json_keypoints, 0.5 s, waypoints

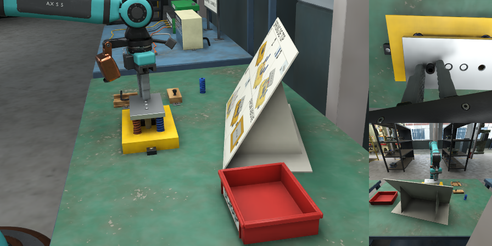R 565 -205 99, 0 0 -100, -16 -99 0, 19. Camera 99 -1221 465, 46 80 -38, 85 -52 -6
{"arm": {"points": [565.2, -205.4, 219.0, 568.4, -186.2, 99.0, 562.3, -224.8, 99.0]}}

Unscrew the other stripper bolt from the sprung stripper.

{"arm": {"points": [565.8, -205.8, 218.5, 560.5, -197.2, 98.5, 571.1, -214.1, 98.4]}}
